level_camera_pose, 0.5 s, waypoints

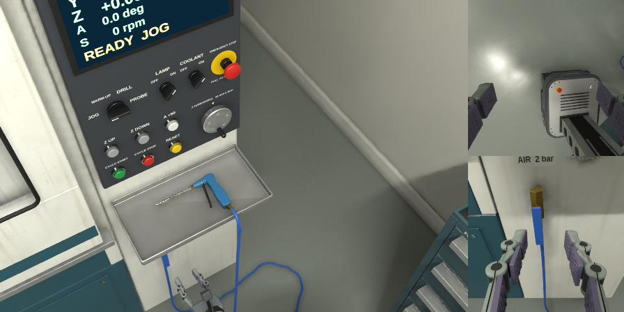R -139 1430 618, -52 20 83, 85 7 52, 43. L -247 1151 -171, -17 95 26, 24 -22 94, 106. Camera 2060, 0 80 60, 100 0 0
R465858405448520583585507552043 L438788207483595526524478594106

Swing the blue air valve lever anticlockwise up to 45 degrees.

R461869404449501586586500551043
